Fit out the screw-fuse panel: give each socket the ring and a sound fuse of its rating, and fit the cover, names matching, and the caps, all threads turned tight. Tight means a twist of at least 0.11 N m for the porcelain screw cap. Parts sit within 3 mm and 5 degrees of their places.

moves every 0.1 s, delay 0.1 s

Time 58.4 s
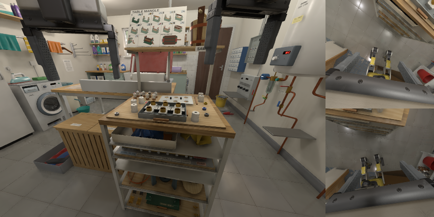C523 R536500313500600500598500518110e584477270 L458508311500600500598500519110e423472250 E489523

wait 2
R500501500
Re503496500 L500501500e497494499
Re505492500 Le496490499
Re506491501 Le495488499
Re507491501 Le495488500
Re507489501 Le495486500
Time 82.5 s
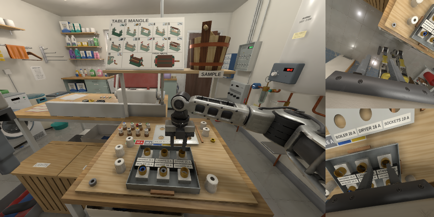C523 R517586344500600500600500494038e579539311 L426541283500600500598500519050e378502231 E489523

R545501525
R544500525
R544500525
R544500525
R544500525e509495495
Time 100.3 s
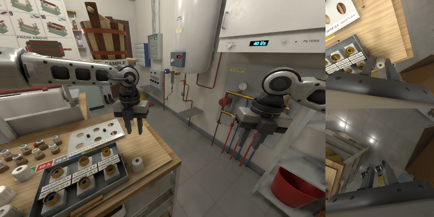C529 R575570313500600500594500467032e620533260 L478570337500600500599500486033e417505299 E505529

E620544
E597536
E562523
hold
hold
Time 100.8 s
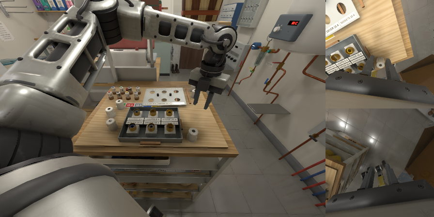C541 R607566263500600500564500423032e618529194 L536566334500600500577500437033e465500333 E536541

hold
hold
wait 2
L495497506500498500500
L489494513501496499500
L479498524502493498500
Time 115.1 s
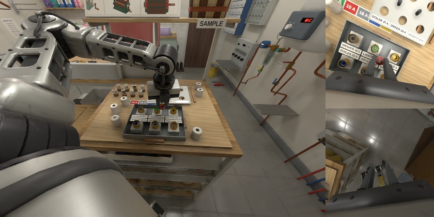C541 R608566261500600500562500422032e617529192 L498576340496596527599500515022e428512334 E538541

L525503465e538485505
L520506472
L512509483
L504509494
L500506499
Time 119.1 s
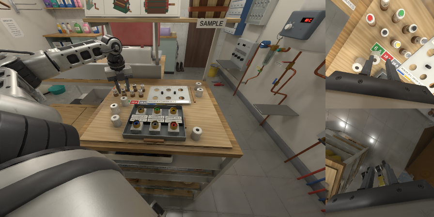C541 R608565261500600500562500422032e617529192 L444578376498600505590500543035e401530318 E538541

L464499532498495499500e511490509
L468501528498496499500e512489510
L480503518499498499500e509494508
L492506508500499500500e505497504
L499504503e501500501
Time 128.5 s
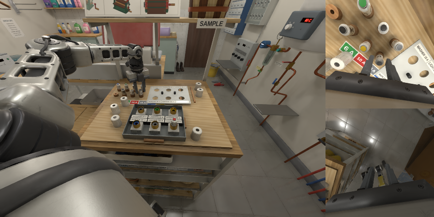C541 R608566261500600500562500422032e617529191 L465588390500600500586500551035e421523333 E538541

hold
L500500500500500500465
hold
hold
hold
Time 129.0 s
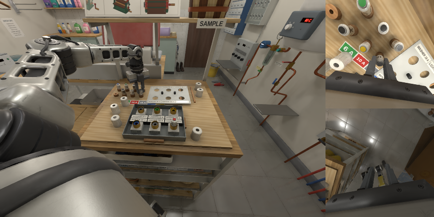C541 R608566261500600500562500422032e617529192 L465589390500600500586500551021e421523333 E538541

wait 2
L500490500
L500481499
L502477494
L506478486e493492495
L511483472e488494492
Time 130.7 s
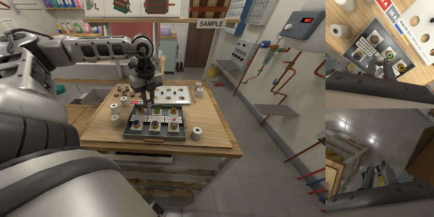C541 R608566261500600500562500422032e617529192 L484573340500600501586500551021e413519327 E538541

L513503466
L508507480
L504508493500500500500
L501506499
hold
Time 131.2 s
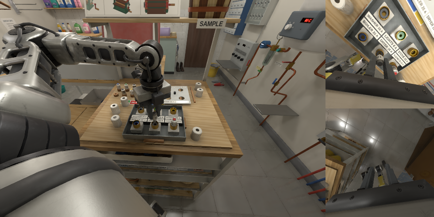C541 R608566261500600500562500422032e617529192 L490575326500600500586500551021e418517330 E538541

hold
hold
L500505500
L500511500
L500514500
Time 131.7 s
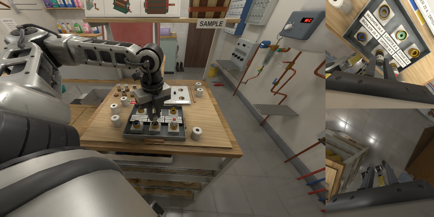C541 R608566261500600500562500422032e617529192 L490577325500600500586500551021e418517330 E538541

L500513500
L500509500
L500504500
hold
hold
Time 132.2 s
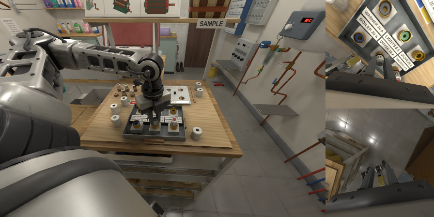C541 R608566261500600500562500422032e617529191 L490582325500600500586500551021e418519330 E538541

L500500500500500500511
hold
hold
hold
hold
hold
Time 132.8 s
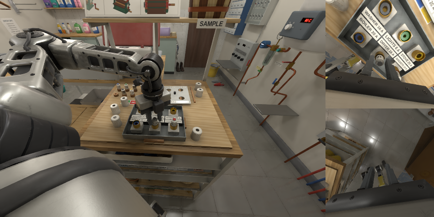C541 R608566261500600500562500422032e617529191 L490582325500600500586500551032e418519330 E538541

L500491500
L499483502
L492481514
L484484527
L478491537e483506489
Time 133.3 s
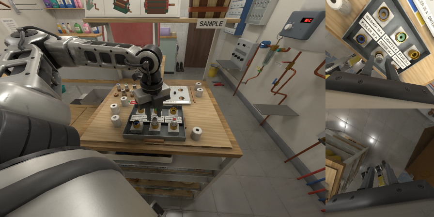C541 R608566261500600500562500422032e617529192 L488576328500600501586500551032e416519329 E538541

L475498542500500500503
L474501545
L474502545
L474502545
L474502545
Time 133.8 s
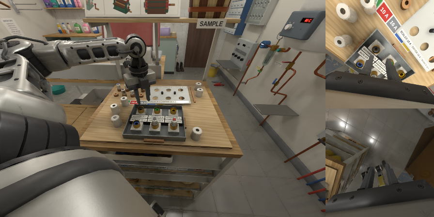C541 R608566261500600500562500422032e617529191 L475574351500600500586500551035e408524324 E538541

L473503545
L474503545
L475502545500500500500e509493506
L475502545
L477504541
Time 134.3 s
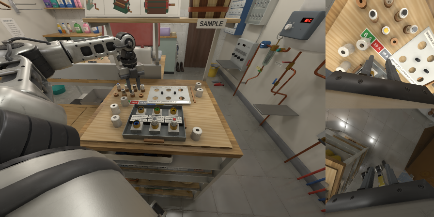C541 R608566261500600500562500422032e617529191 L461576373500600500586500551035e409523325 E538541

L482508533
L490509519
L497509507
L500506502
hold
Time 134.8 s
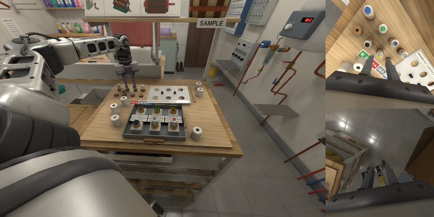C541 R608565261500600500562500422032e617529192 L451579390500600500586500551035e414522329 E538541

L501501500
hold
hold
hold
L500506500
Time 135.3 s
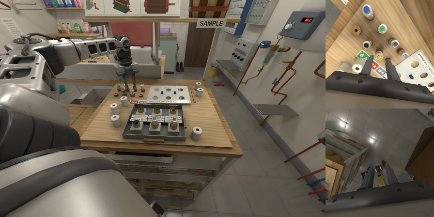C541 R608565261500600500562500422032e617529192 L452580390500600500586500551035e415522329 E538541

L500513499
L500518499
L500518500500499500500
L500512500
L500505500
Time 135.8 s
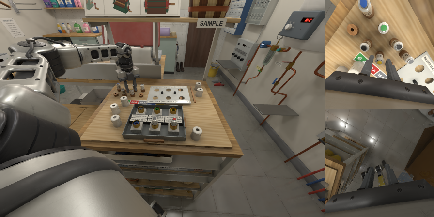C541 R608565261500600500562500422032e617529192 L452587390500600500586500551035e415524329 E538541

hold
hold
L500500500500500500465
hold
hold
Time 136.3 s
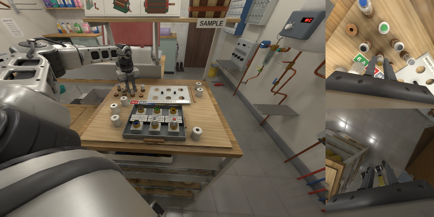C541 R608565261500600500562500422032e617529192 L452588390500600500586500552021e415524329 E538541

hold
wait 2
L500491500
L501481500
L505477496
L513478491
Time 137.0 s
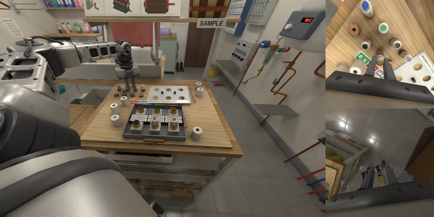C541 R608565261500600500562500422032e617529192 L452583390500600500586500552020e414524329 E538541

L525484481
L536491473e503492501
L542495470
L543496469
L542497468
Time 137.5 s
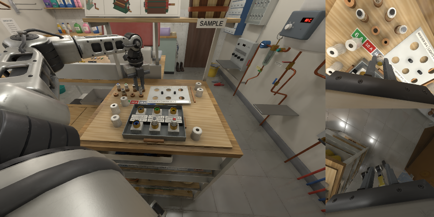C541 R608565261500600500562500422032e617529192 L470577377500600500586500552020e415520329 E538541

L542497468
L542497468
L542496469
L542496469e526487509
L542497469e530487509
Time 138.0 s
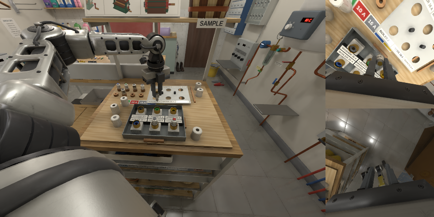C541 R608565261500600500562500422032e617529192 L493575360500600500586500552020e424516333 E538541

L539497472e531489508
L534499475e528491506
L521502484
L509505493
L502504499500500500500
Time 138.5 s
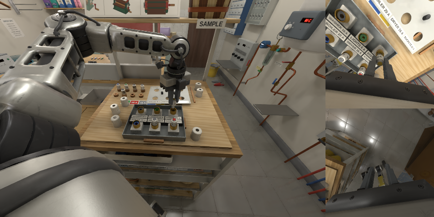C541 R608566261500600500562500422032e617529192 L510575347500600500586500552020e439511337 E538541

hold
hold
L500506500
L501511499
L501513499
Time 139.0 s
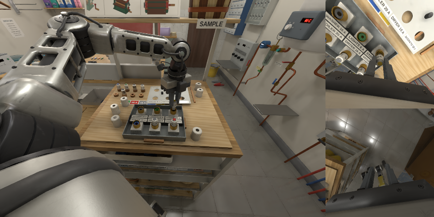C541 R608566261500600500562500422032e617529191 L510578347500600500586500552020e440512337 E538541

L500513500
L500510500
L500504500
L500501500
hold
hold
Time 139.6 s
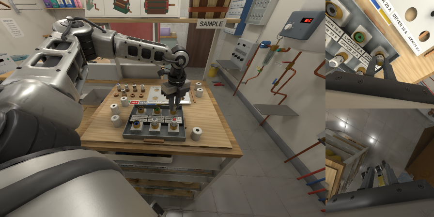C541 R608566261500600500562500422032e617529192 L511582347500600500586500552020e440514338 E538541

L500500500500500500512
hold
hold
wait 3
L500491500
L499482501
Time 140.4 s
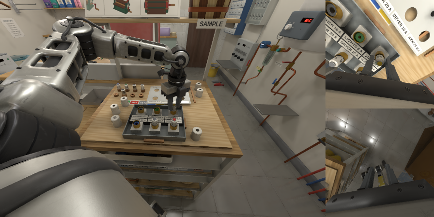C541 R608566261500600500562500422032e617529191 L511582347500600500586500552032e440514338 E538541

L495479504
L489481508
L477489517501498500500
L465497525501497501500e474504493
L459501529501497501500e471506491
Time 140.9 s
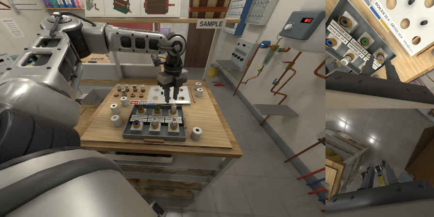C541 R608566261500600500562500422032e617529192 L505573351500600501585500553032e434513336 E538541

L459503529501498501503
L459504529501498501500
L459503530501497501500
L459503530501497501500
L459503529501497501500
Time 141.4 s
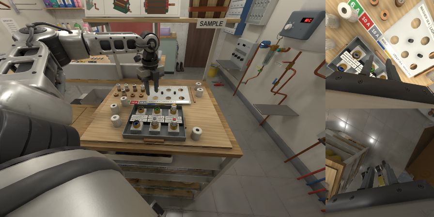C541 R608566261500600500562500422032e617529191 L482574367499600502582500557035e420518331 E538541

L459503530502497501500
L459503530502497501500e490503494
L459503529501498501500
L459503529501498501500
L459504530501497501500
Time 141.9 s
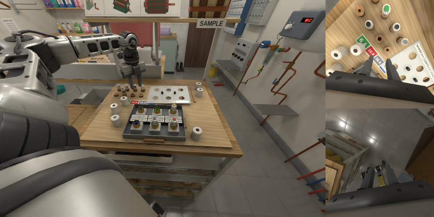C541 R608565261500600500562500422032e617529191 L461576382497600504579500561035e413521327 E538541

L459503530502497501500
L459503530502497501500
L460503529501497501500
L463503527501498502500
L469503524501498501500
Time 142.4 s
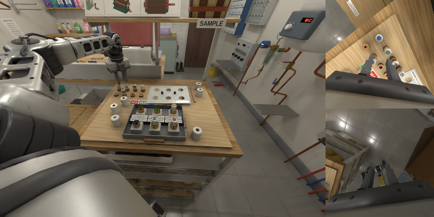C541 R608565261500600500562500422032e617529192 L438578398496600505576500565035e415522329 E538541

L481505515501499501500
L492506506
L498504502
hold
hold
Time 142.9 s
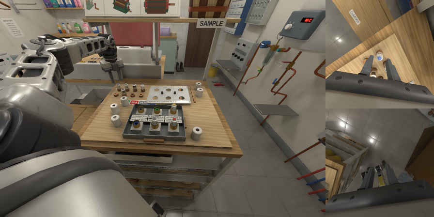C541 R608565261500600500562500422032e617529192 L426580407494600506575500567035e420523332 E538541

L501500500
hold
hold
L500507500
L500514500500499499500
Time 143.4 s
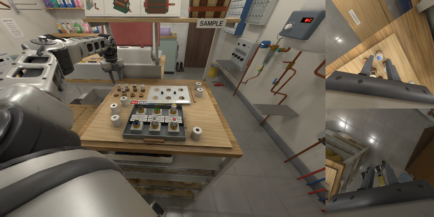C541 R608565261500600500562500422032e617529192 L426580407494600507575500567035e420523332 E538541

L500518500
L500518500
L500512500
L500505500
hold
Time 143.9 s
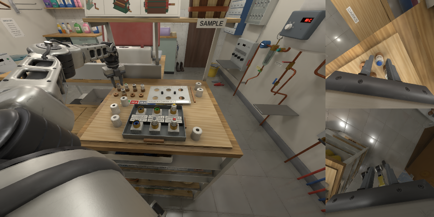C541 R608565261500600500562500422032e617529191 L426589407494600506574500567035e420526332 E538541

hold
L500500500500500500465
hold
hold
hold
hold
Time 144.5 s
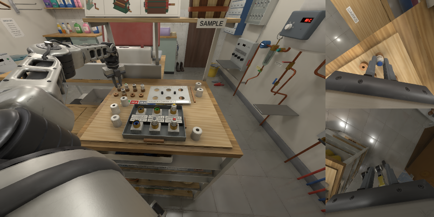C541 R608565261500600500562500422032e617529192 L426589407494600506574500567020e420526332 E538541

hold
L500491500e500493499
L500480499
L504471494
L507468486
L513473474
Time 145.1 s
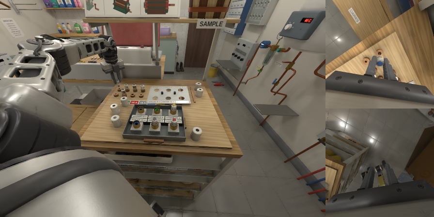C541 R608566261500600500562500422032e617529191 L427579405495600507574499567020e418523331 E538541

L520482463
L523490457
L524495455
L525498454
L525498453
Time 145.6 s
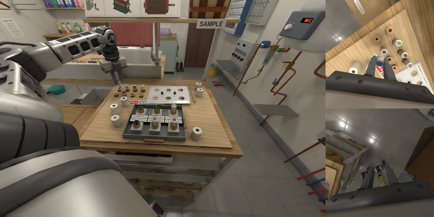C541 R608566261500600500562500422032e617529191 L439572384494600507574499567020e404526321 E538541

L525498453499500500500
L525498454
L525499454
L526499453
L526498453
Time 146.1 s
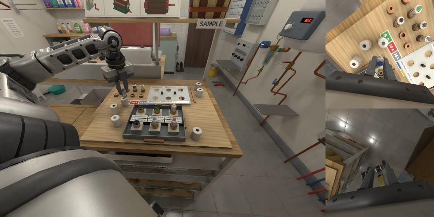C541 R608566261500600500562500422032e617529191 L453570358494600508574499567020e398532315 E538541

L525498453
L525499453
L525500455499500500500
L522507461
L517515469
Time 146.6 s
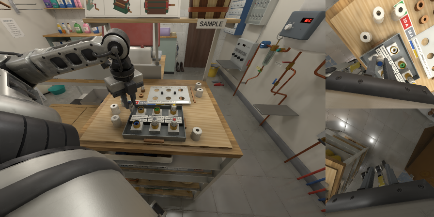C541 R608566261500600500562500422032e617529192 L466570333494599508574499567020e399530316 E538541

L510516482
L504512493
L501507498
hold
hold
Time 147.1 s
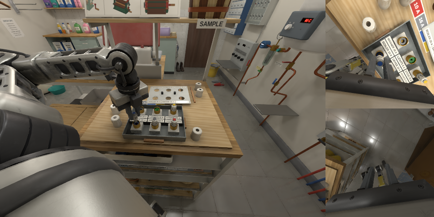C541 R608566261500600500562500422032e617529191 L470576326494600507574500567020e402529319 E538541

L500500501
hold
hold
L500505500
L500510500
L500513500
